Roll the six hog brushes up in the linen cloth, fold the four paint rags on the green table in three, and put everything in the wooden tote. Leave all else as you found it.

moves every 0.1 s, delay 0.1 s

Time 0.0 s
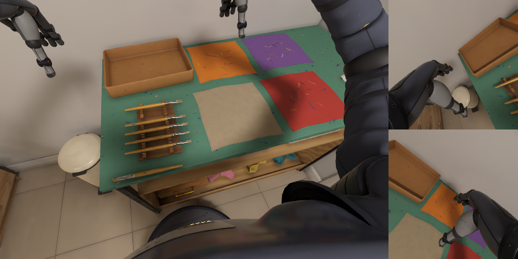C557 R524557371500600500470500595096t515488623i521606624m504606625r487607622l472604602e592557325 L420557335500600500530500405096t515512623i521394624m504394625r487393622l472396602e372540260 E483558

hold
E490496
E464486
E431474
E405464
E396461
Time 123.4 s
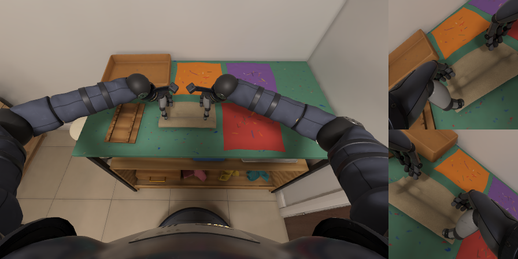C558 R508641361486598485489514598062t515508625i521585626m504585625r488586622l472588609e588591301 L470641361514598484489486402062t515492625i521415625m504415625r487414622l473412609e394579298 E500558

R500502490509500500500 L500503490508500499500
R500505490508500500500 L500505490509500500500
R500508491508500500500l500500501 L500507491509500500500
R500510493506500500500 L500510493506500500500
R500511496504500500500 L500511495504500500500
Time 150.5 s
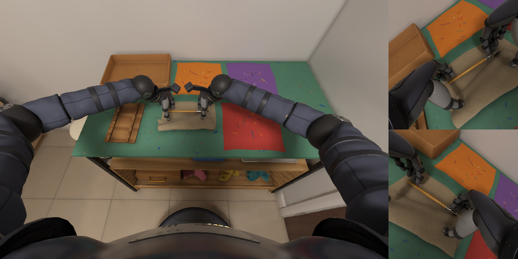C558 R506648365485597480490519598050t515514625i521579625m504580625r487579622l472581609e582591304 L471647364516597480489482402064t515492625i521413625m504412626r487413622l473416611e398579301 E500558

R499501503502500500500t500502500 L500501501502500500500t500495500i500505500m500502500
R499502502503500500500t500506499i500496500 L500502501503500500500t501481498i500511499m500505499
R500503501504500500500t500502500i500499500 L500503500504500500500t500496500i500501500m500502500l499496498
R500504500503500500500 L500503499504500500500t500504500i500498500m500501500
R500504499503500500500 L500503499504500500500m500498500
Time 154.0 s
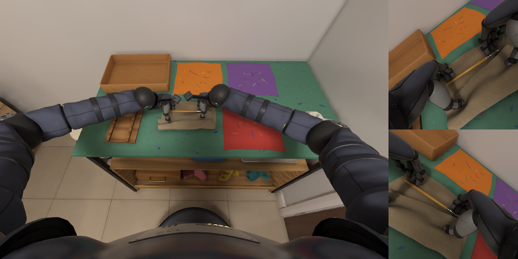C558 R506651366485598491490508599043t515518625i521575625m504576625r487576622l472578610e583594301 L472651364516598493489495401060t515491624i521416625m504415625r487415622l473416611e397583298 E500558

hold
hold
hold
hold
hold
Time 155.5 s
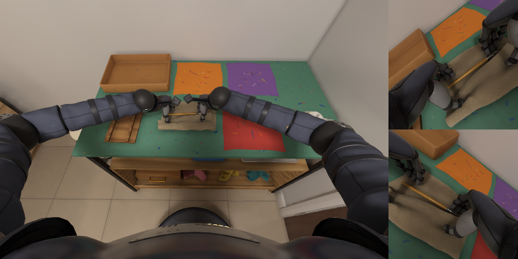C558 R506651363485598491490507599042t515519625i521575625m504576625r487576622l472578610e585594300 L472651361516599493489495401058t515489624i521416625m504415625r487415622l473416611e396583297 E500558

R500501494t499498500 L500501495t500502500
R500501494 L500501496t500503500
R500501495t499496500 L501500496
R500501496 L501500496t500504500
R500501496t499495500 L500501497t501505500
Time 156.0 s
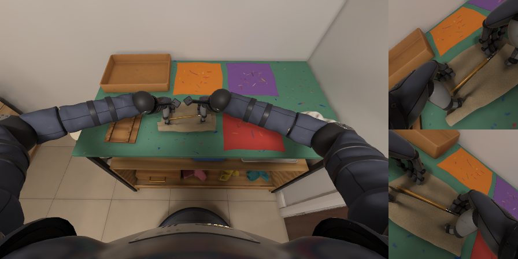C558 R506651361485598491490508599041t515520624i521575625m504576625r487576622l472578610e586595300 L472651359516598493489494401058t515489624i521416625m504415625r487415622l473416611e395583296 E500558

R500501496t500495500 L500501497
R500501497
Rt500495500 Lt500505500
hold
L499500500t500502500
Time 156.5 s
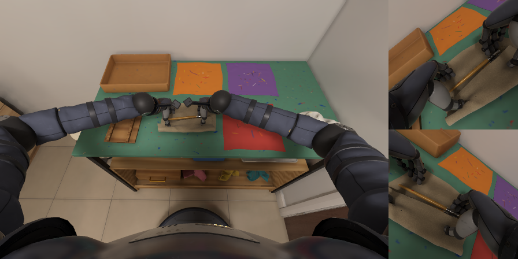C558 R506651359485598491490508599045t515516624i521575625m504576625r487576622l472578610e586595299 L472651358516598493489494401062t515493624i521416625m504415625r487415622l473416611e394583296 E500558

Rt500499501 Lt500501500
Rt500500501 Lt499500500
Rt501501501
Lt499499500
Rt500501500
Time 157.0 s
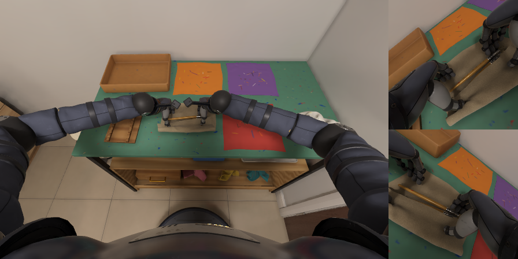C558 R506651359485598491490508599045t515516625i521575625m504576625r487576622l472578610e586595299 L472651358516598493489495401062t515493624i521416625m504415625r487415622l473416611e394583295 E500558

Rt500501500 Lt500498500
hold
Rt500501500
Rt500501499 Lt500499500
Rt500501499
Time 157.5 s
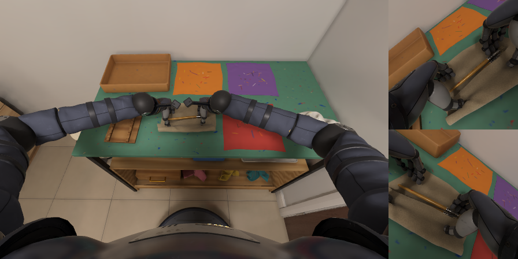C558 R506651359485598491490508599044t515517625i521575625m504576625r487576622l472578610e586595299 L472651358516598493489495401060t515491624i521416625m504415625r487415622l473416611e394583295 E500558

hold
hold
hold
hold
hold
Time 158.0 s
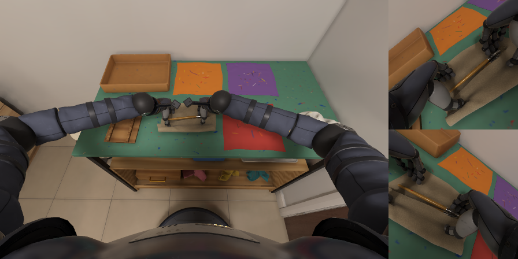C558 R506651359485598491490508599043t515518624i521575625m504576625r487576622l472578610e586595299 L472651358516598493489495401060t515491624i521416625m504415625r487415622l473416611e394583295 E500558

hold
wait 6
R500499500t500492501i500508500m500508500r500508500l500508500 L501499500499500500500t500508500i500492500m500493500r500493500l500493498
R500498500499500501500t500484501i500516500m500516500r500514500l500515498 L501498500498500500500t500519499i500484500m500484500r500486500l500488496
R500496500497500501500t500475500i500523500m500523500r500522500l500520495 L500497500497500500500t500519499i500481499m500481500r500482500l499483493
R500496500496500501500t500473497i500521499m500522500r500522499l500517494 L500496500496500499500t500517498l499488495
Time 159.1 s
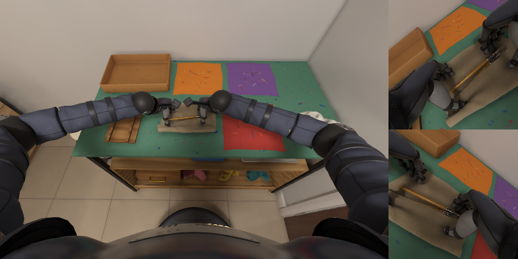C558 R506651359484598491490508599050t515515624i521579626m504579625r487580622l472583610e586595299 L472651358516598492489493401067t515494625i521412626m504412625r487411622l473413610e395583296 E500558

R500497500496500501500t500478496r500515499 L501495501496501499500t500508498i500495499l499493496
R500496500496500501500t500493498 L501495501496501499500t500501500l499495498
R500495500496499501500t500501501l500502499 L501496500495500499500t500497501
R500495499497499501500i500501500 L501496499496500499500
R500496499497500501500 L502496499497500499500
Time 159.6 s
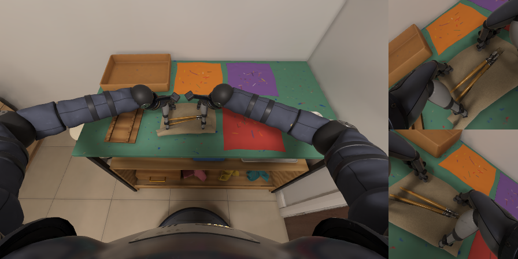C558 R506649359482597483489516598096t515487622i521603625m504604626r487605621l472601604e586593301 L472649358517597483488485402096t515512623i521396625m504396625r487396622l472398604e395581297 E500558

R501497498498500502500 L503497498497500498500
R500497497499499502500 L503498497
R500498496500499502500 L503499496500500498500
R500499496500500502500 L504499496500500498500
R500500495500500502500 L504499495500500498500
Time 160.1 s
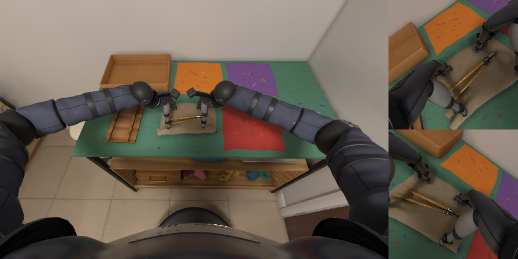C558 R505647358479596480487518598096t515489623i521604625m504604626r487605621l472603603e587593300 L474647357520596480488482402096t515511624i521396625m504396625r487396622l472397603e395580298 E500558

R500500495 L504499495
R500500495500499501500 L503499496500500499500
R500499495500499501500 L503499496500500499500
R500499496500500501500 L503500496500500499500
R500499496500500501500 L503500496500500499500
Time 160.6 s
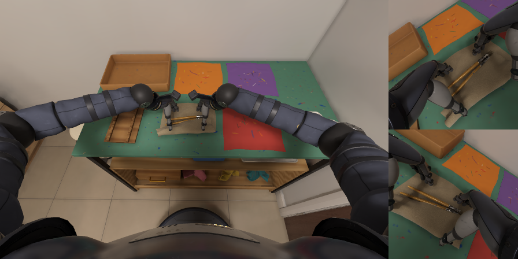C558 R505647355477595480486518597096t515489623i521604625m504604626r487605621l472603603e589593299 L476647354523595480487482402096t515511624i521396625m504396625r487396622l472397603e395581297 E500558

R499500495501499501500 L503500496501500499500
R499501496502500501500 L502501496502500499500
R500502497503500500500 L502502497503500499500
R500503498503500500500 L501502498504500500500
R500503498503500500500 L500502498503500500500
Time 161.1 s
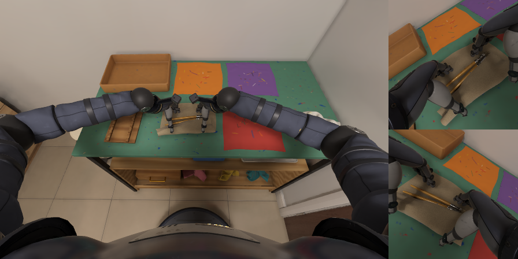C558 R505647353476595482486515598096t515489623i521604625m504604626r487605621l472603603e591594297 L477647353525595482487485402096t515511624i521396625m504396625r487396622l472397603e394582296 E500558

R501502499503500500500 L500502499502500500500
L501502499502500500500
R500501500501500500500
hold
hold
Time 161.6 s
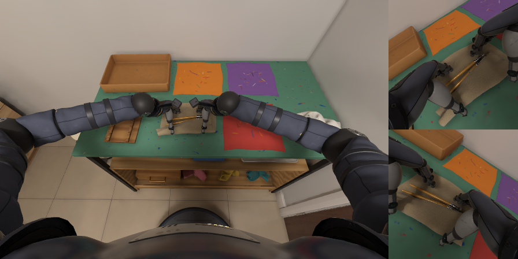C558 R505648353476596486486510598096t515489623i521604625m504604626r487605621l472603603e592596296 L478648352524596486487489401096t515511624i521396625m504396625r487396622l472397603e393584294 E500558

hold
R500500499501500500500 L500500499501500500500
R500501499502500500500 L500501498502500500500
R500502499503500500500 L500502497503500500500
R500503499503500500500 L500502497504500500500e498501498
R500503499504500500500 L500503497504500500500
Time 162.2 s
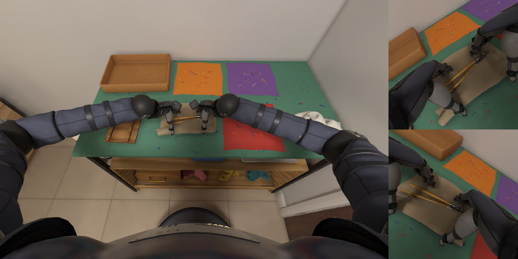C558 R505649353476596489486508599096t515489623i521604625m504604626r487605621l472603603e592596295 L478649352524596489487492401096t515511624i521396625m504396625r487396622l472397603e393585294 E500558

R500503500504500500500e502501498 L500503498504500500500
R500503499504500500500e502500498 L500504498504500500500
R500503499504500500500 L499504498503499500500
R500504499503500500500 L499504499503500500500
R500504499503500500500 L500503499503500500500
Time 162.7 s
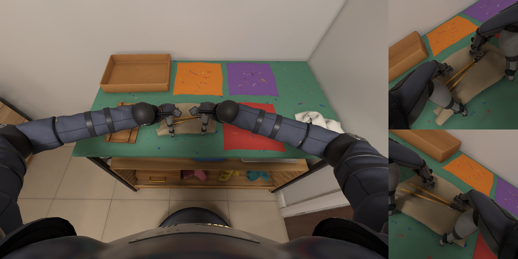C558 R505650353476597496486500599096t515489623i521604625m504605626r487605621l472603603e593598293 L478650351524597496487499401096t515511624i521396625m504396625r487396622l472397603e392586292 E500558

L500503499502500500500
R500502499502500500500 L500502500502500500500
L500501500
hold
hold
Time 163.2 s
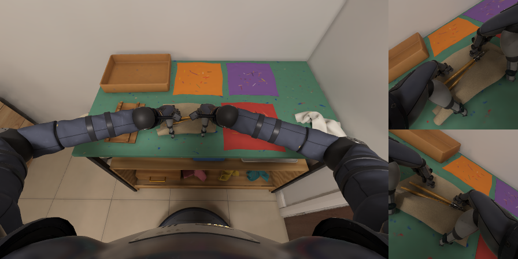C558 R505652352476597500486496599096t515489623i521604625m504605626r487605621l472603603e593599292 L477652351524597500487503401096t515511624i521396625m504396625r487396622l472397603e392588290 E500558

hold
Rt500512501i500492501m500492500r500491500l500494503 Lt500489501i500511501m500508500r500508500l501504503
R500500499t500516501i500488501m500489500r500488500l500491504 Lt500486501i500515501m500512500r500511500l501507504
Ri500488500m500489500r500488500l500491504 Lt500487500i500513500m500512500r500511500
R500500498t500511500i500490500m500489500r500488500l501494503 Lt500490500i500511500m500512500r500511500l500510504
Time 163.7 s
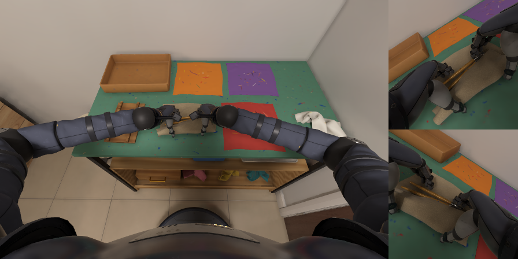C558 R505652352476597500486496599084t515498625i521597626m504598626r487597622l472598606e593599292 L478652351524597500487503401083t515502625i521406626m504402625r487402622l472400605e392588290 E500558

Ri500491500m500489500r500495500l501491502 Lt500496500i500504500m500510500r500510500l500509503
R500500499t500505500i500496500m500495500r500495500 L500500499t500494500i500505500m500505500r500504500l500508502
R500500499i500497500m500495500r500496500l500495501 Lt500499500i500499500m500499500r500505500l500507501
R500500498t500503500i500501500m500499500r500493500l500496500 Lt500491500i500504500m500501500r500505500l500505500
Rt500511500i500496500m500497500 Lt500491500i500504500l500504500
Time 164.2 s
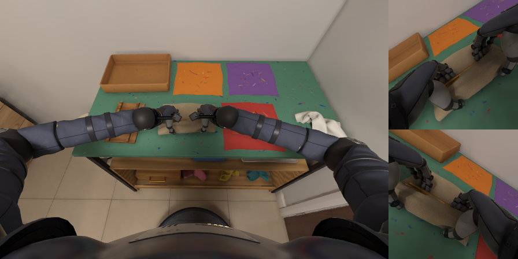C558 R505652352476597500486496599061t515509624i521585626m504586626r487586621l473586609e593599291 L478652350524597500487503401062t515492625i521415625m504414625r487414622l473413609e392588290 E500558

R500499499t501519498i500491499m500495499l500497500 Lt500493500i500504500
R500499498t501518498i500490499m500494499r500498500l500498500 Lt500494500i500504500m500503500r500504500l500503500
Rt500511498i500492499m500493499r500494500l500495500 Lt499505500i500499500m500501500r500497500l500497500
R501501499t499501500i500496500m500494500r500492500l500492500 L500500499t499506500i500498500m500501500
R501502499i500497500m500494500r500492500 Lt499507500
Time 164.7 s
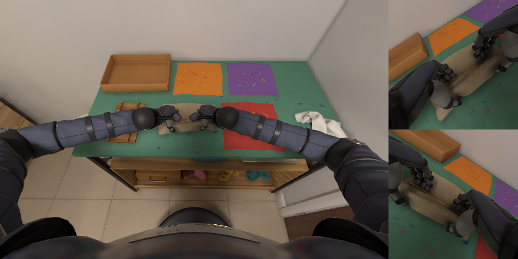C558 R505651351476597500486496599037t516526623i521577625m504581625r487580622l473581609e594599291 L478652350524597500487504401052t515485625i521418626m504416626r487420622l472418609e392588290 E500558

R500501498t499498501l500495500
Rt499498501r500496500l500497500 Lt500500499
hold
R500502499t500499500m500497500r500499500l500498500 Lt500498500
hold
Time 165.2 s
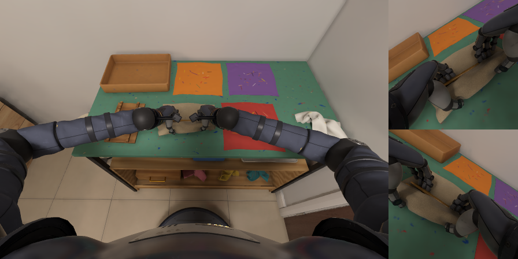C558 R505651351476597500486496599038t515522624i521574625m504577625r487572622l473573609e594599291 L477652350524597500487504401060t515491624i521416626m504416626r487416622l472414609e392588290 E500558

Rm500498500r500499500
Rl500499500
hold
hold
Rt500501500 Lt500497500i500503500m500504500r500503500l500504500
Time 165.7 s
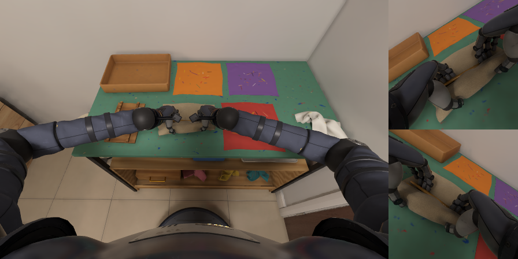C558 R505652350476597500486496599037t515522624i521574625m504575625r487571622l473571609e594600291 L477652350524597500487503401059t515490625i521416626m504416626r487416622l472414609e392588290 E500558

Rt500505499i500498500m500497499r500499500 Lt500489500i500511500m500511500r500511500l500510500
Rt500506499 Lt501493500i500504500m500502500r500506500l500505500
Ri500498500m500497500 Lt501481497i500509499m500505499r500505500l500504500
Rt500502500r500499500l500499500 Lt502473493i499514497m500507498r500505500l500505500
Lt501477494
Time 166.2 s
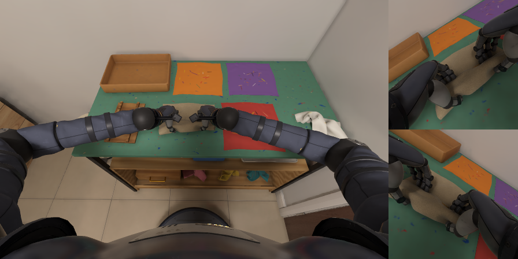C558 R505652350476597500486496599031t516526623i521572625m504573625r487570622l473571609e594600291 L478652350524597500487503401043t515481624i521423625m504422625r487423622l472421609e392588290 E500558

Lt501489497i500509498m500507499r500507500l500507500
Rt499500500l500499500 Lt500500501i500504500m500505500r500506500l500506500
Rm500498500 L500502500t499510504i500498502m500503501r500506500l500506500
Rt500499501l500499500 L500502500t498515504i500495502m500501501
Ri500501501 Lt498512503i500496501m500501500r500502499l500503500
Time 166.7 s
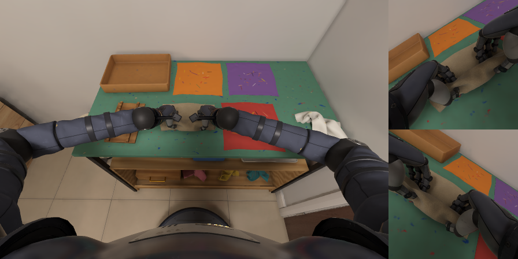C558 R505651350476597500486496599032t515525624i521571625m504573625r487569622l472570609e594599291 L478651351525597501487504401016t517464621i521435624m504430625r487432622l472431609e392588290 E500558

Lt499508502i500498501m500502500r500502499l500503500
Ri500500501l500499500
Ri500499500m500498500l500498500 L500502501r501500500
Lt499500500
Ri500498500
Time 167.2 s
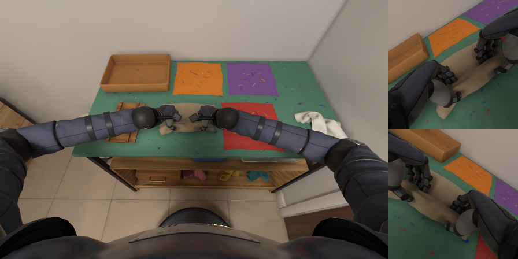C558 R505652350476597500486496599032t516524625i521572626m504572625r487569622l472569609e594600291 L478651351525597500487503401028t516475624i521431626m504432625r487434621l472435609e392588291 E500558

Rl500499500 Lr500499500
Rt499501500
Rt499502500m500498500
Rl500499500
hold
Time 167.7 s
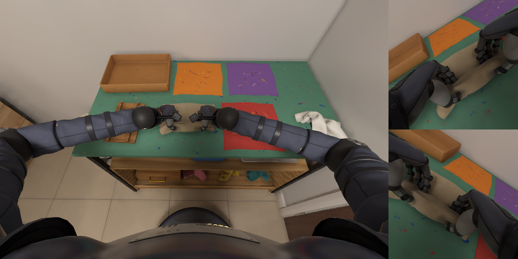C558 R505652350476597500486496599031t515524625i521571626m504571625r487569622l472567609e594600291 L478651351525597500487503401028t516475624i521432626m504432625r488433621l472435609e392588291 E500558

Ri500499500m500498500l500499500
Rt500502499
Ri500498499l500499500
hold
hold
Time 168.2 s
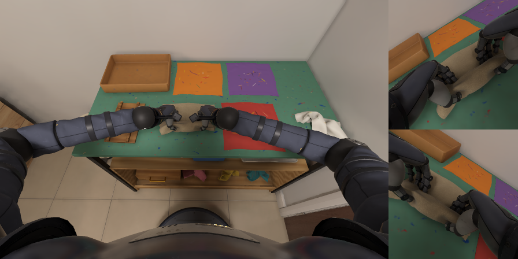C558 R505652350476597500486496599030t515525624i521570626m504570626r487569622l472566609e594600291 L478651351525597500487503401029t516475624i521432626m504431625r488433621l472435609e392588291 E500558

hold
hold
hold
hold
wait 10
R500500501497500500500 L500502501497500500500
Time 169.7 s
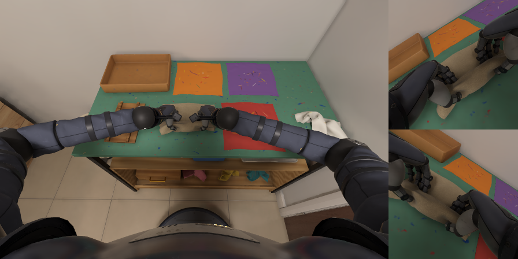C558 R505652350476597500486496599029t515525624i521569625m504570626r487569622l472565609e594600291 L478651351525597500487503401029t516475624i521432626m504431625r488433621l472435609e392588291 E500558

R500499502494500500500 L500501502494500500500
R500498504492500500500 L500500503492500500500
R500497504491500500500 L499498504491500500500
R500496504490500500500 L499497504490500501500
R499496503489500500500t500495500i500504500m500504499r500504500l501510500 L500497504490500501500
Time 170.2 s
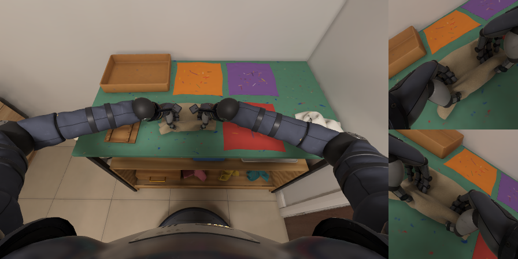C558 R505651351476596487486509599027t515526624i521569625m504569626r487569622l472565609e592597294 L477651351524596487487490401028t515475624i521432626m504432625r488433621l472435609e393585293 E500558

R500497504490500500500m500504500 L501497504490500500500
R500498504490500500500m500504500r500504500 L500497504489500500500
R500498504489500500500l500503500 L500497504489500500500
R500498504489500500500 L500498504490500500500
R500498505490500500500 L500498504490500500500
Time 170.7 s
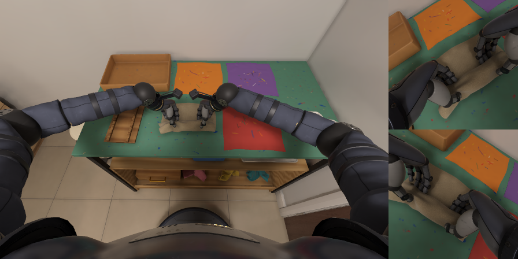C558 R505649352476592470486528595036t515521624i521572625m504573625r487573622l473575609e588594299 L478649353524592470487472405028t515475624i521432626m504432625r488433621l472435609e397581299 E500558

R500498504490500500500 L500499504490500500500e509494509
R500499504490500500500 L499499504490500500500
R500499504490500500500 L500499504490500500500
R500500503489500500500 L500499504489500500500
R500499503489500500500e487493509 L500499504489500500500
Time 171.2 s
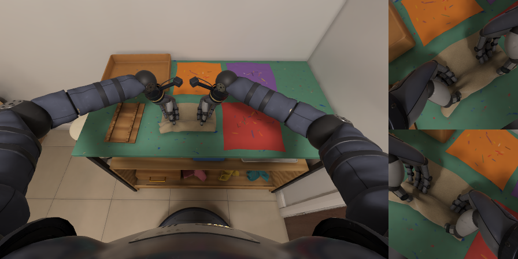C558 R505648354476583450486548587037t515521624i521573625m504573625r487573622l473576609e583591303 L477648354525583451487452413028t515475624i521432626m504432625r488433621l472435609e402579303 E500558

R500499504490500500500 L500500504490500500500
R500500504490500500500 L500500504490500500500
R500500504490500500500 L500500503490500500500
R500500504490500499500 L500500503490500500500t500504500i500496499m500495500r500493500l501490500
R500501503490500499500 L500501503489500500500
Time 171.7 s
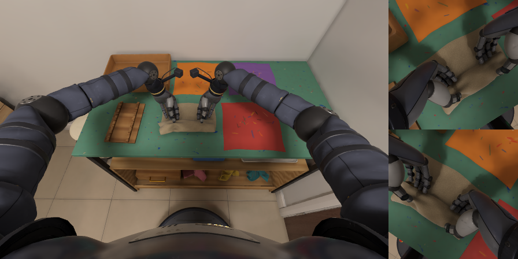C558 R505648355476571434486564575037t515521624i521573625m504573625r487573622l473576609e574589308 L477648356525572435487436425028t515475624i521431626m504432625r488433621l472435609e411580307 E500558

R500501503490500500500 L500501503489500500500i500496500l500491500
R500501503490500500500 L500501503490500500500
R500502502490500500500 L500501503491500501500
R500502502491500500500 L500502502492501501500m500498501r499499500
R500503501493500500500 L500503502493501500500r499498501
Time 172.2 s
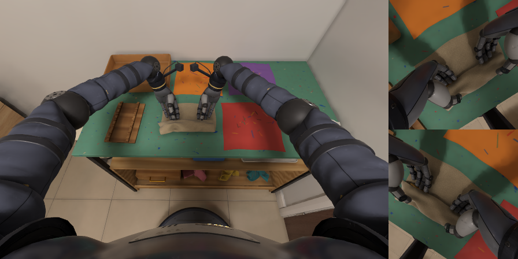C558 R505647357476559423486576563036t515521624i521573625m504572625r487573622l473576609e563586312 L477647357525559423487424437036t515479624i521427626m504428625r488428621l472425609e422580312 E500558

R500503500494500499500 L500503501494500500500m500497501
R500504499495500499500 L500503500495500500500
R500504499496500500500m500502500r500502500 Lr499496500
Lm500496501
R500504497499500500500m500503501
